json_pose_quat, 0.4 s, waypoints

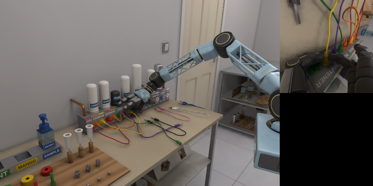R 879 -105 849, 39 62 -68, 18 68 72, 7, tips 0 -18 157, 30 95 177, 0 13 159, -30 95 177. Base. Camera 244 987 1415, 43 -84 -33, -89 -46 0
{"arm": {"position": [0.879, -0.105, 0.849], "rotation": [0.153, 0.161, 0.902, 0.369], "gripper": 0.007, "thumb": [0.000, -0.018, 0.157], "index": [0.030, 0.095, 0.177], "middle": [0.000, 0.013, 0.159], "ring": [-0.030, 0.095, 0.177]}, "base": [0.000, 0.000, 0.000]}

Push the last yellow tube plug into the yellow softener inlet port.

{"arm": {"position": [0.878, -0.105, 0.850], "gripper": 0.011, "thumb": [0.000, -0.021, 0.157], "index": [0.030, 0.094, 0.177], "middle": [0.000, 0.015, 0.159], "ring": [-0.030, 0.094, 0.177]}}
